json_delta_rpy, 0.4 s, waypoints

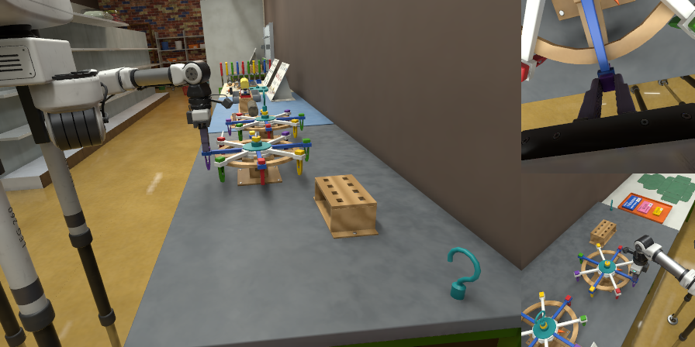R 522 221 118, 0 1 -100, -13 -99 -1, 19. Base. Camera 497 -791 402, 18 92 -36, 98 -21 -6

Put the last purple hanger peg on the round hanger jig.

{"arm": {"position": {"x": 0.2, "y": -4.2, "z": 0.0}, "rotation": {"roll": 0.1, "pitch": 0.0, "yaw": 1.3}, "grip": 0.00}}
